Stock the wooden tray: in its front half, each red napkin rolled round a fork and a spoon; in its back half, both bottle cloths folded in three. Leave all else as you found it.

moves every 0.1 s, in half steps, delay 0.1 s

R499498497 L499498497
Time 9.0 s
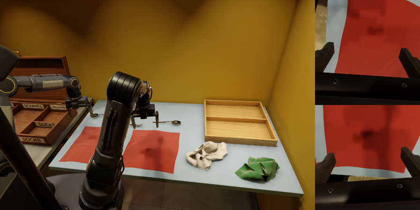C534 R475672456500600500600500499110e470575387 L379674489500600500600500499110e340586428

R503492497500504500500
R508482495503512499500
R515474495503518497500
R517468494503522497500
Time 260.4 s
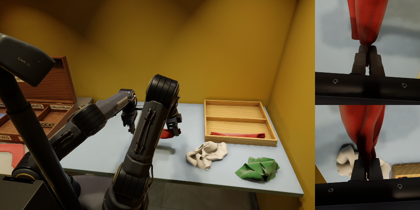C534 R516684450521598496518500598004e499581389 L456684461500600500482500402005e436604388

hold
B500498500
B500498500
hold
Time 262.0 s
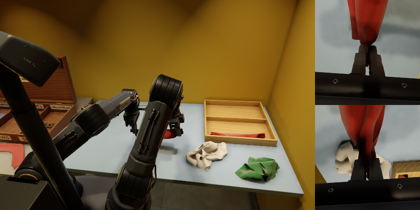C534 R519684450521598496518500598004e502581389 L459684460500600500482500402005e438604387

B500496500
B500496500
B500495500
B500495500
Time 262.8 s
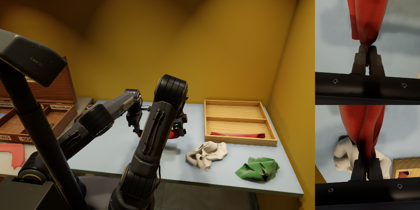C534 R523684449521598496518500598004e506581388 L463684460500600500482500402005e442604387

B499495500
B500495500
B500494500
B500494500
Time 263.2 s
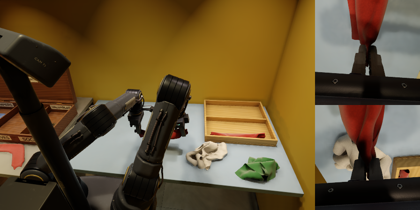C534 R525684449521598496518500598004e508580387 L465684459500600500482500402005e444604386

B500495500
B500495500
B500495500
B500495500
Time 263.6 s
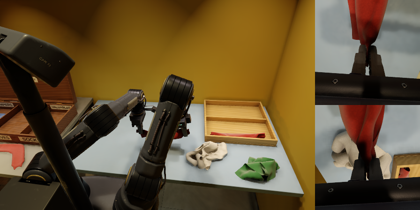C534 R527684448521598496518500598004e510581387 L467684459500600500482500402005e447604386

B500496500
B500496500
B500496500
B500496500
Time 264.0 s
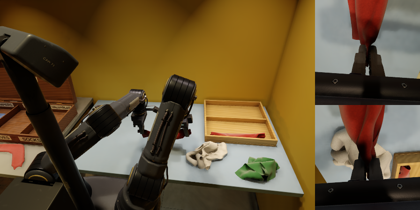C534 R529684448521598496518500598004e512581387 L469684459500600500482500402005e448604386

B500496500
B500497500
B500497500
hold
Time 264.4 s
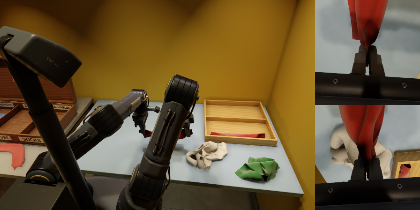C534 R531684448521598496518500598004e514581386 L471684458500600500482500402005e450604385

B500498500
hold
B500499500
hold
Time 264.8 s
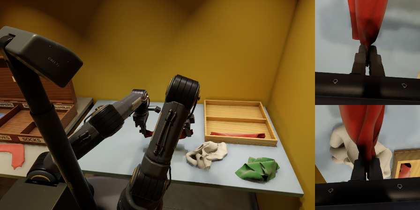C534 R531684447521598496518500598004e515580386 L471684458500600500482500402005e451604385

hold
hold
B500499500
hold
B500498500
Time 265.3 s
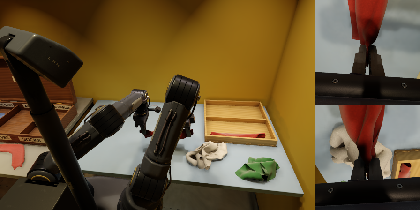C534 R532684447521598496518500598004e515581386 L471684458500600500482500402005e451604385

B500498500
B500497500
B500497500
B500497500
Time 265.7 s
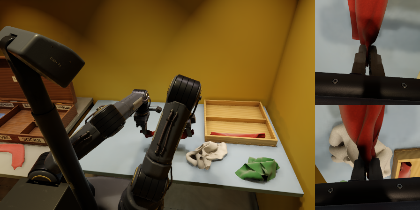C534 R533684447521598496518500598004e516581386 L473684458500600500482500402005e452604385

B500497500
B500496500
B500496500
B500496500
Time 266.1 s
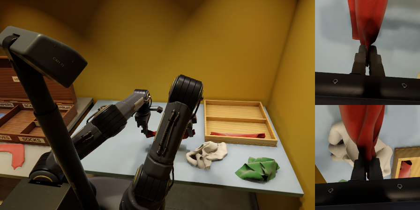C534 R534684447521598496518500598004e517581386 L474684458500600500482500402005e453604385

B500495500
B500495500
B501495500
B501495500
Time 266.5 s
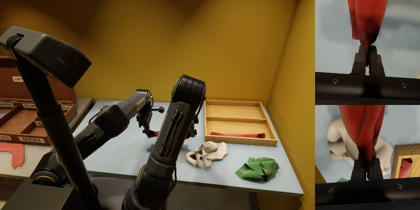C534 R536684447521598496518500598004e520581385 L476684457500600500482500402005e456604384

B500495500
B499495500
B500494500
B500494500
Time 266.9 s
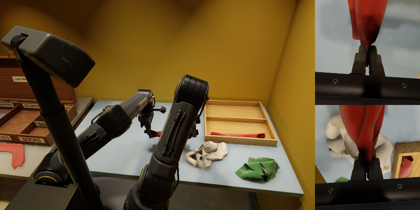C534 R538684446521598496518500598004e521580385 L478684457500600500482500402005e458604384

B500495500
B500495500
B500495500
B500495500
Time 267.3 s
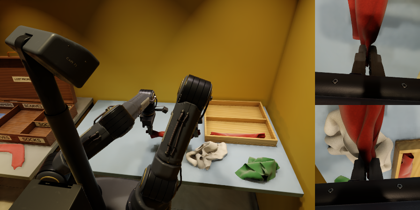C534 R541684446521598496518500598004e524581385 L481684456500600500482500402005e460604384

B500495500
B500495500
B500495500
B500496500
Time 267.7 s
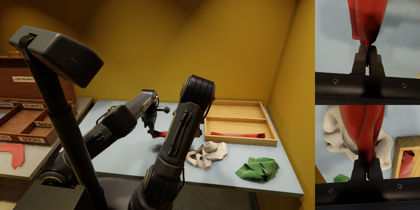C534 R543684445521598496518500598004e526581384 L483684456500600500482500402005e462604383

B500497500
B500497500
B500496500
hold
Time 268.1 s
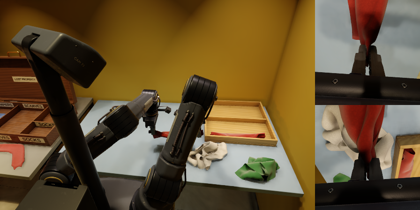C534 R544684445521598496518500598004e527580384 L484684456500600500482500402005e464604383

B500498500
B500498500
hold
B500499500
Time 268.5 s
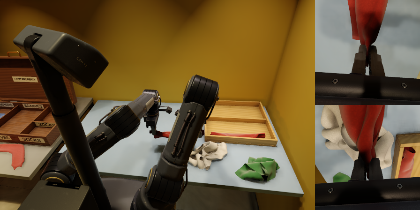C534 R545684445521598496518500598004e529580384 L485684456500600500482500402005e465604383

hold
hold
B500499500
B500497500
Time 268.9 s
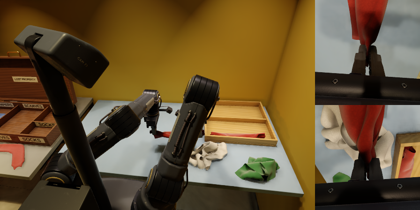C534 R545684445521598496518500598004e529581384 L485684456500600500482500402005e465604383

B500496500
B500495500
B500493500
B500492500
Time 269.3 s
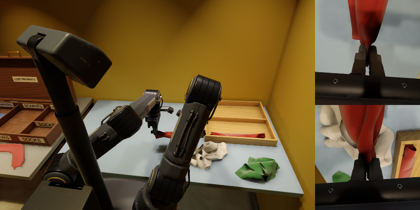C534 R548684445521598496518500598004e531581383 L488684455500600500482500402005e467604382

B500491499
B500490499
B501490500
B501490501
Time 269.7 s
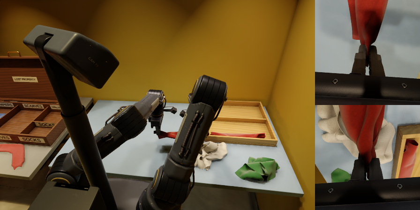C534 R552684444521598496518500598004e534581383 L492684454500600500481500402005e470604381

B500490500
B500490500
B500491500
B500492500
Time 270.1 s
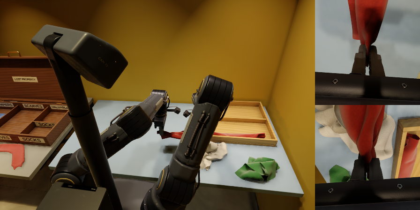C534 R556684443521598496518500598004e539580382 L496684454500600500482500402005e475604381

B500492500
B500493500
B500495500
hold
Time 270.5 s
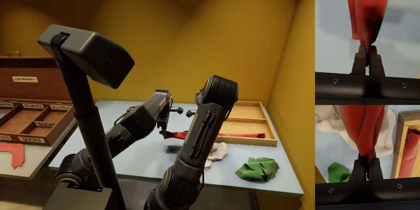C534 R559684443521598496518500598004e542580381 L499684453500600500482500402005e478604380

B500499500
B500496500
B500487500
B500475500
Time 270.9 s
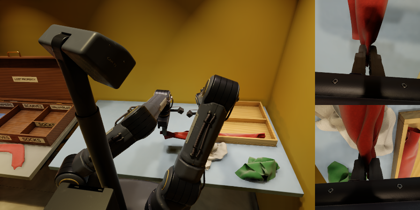C534 R560684442521598496518500598004e543580381 L500684453501600500482500402005e479604380

B500463500
B500454500
B500447500
B501440500
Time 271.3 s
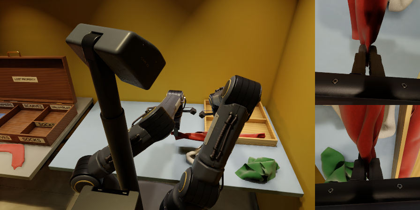C534 R580684439521598496518500598004e564581377 L520684449501600500482500402005e500604376

B501438499
B500435500
B500440500
B501443500
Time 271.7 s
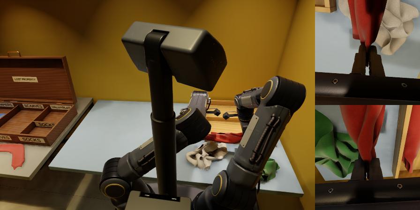C534 R605684434520598496518500598004e584581374 L545684445500600500481500402005e521604373

B501450500
B500460500
B500469500
B500482500
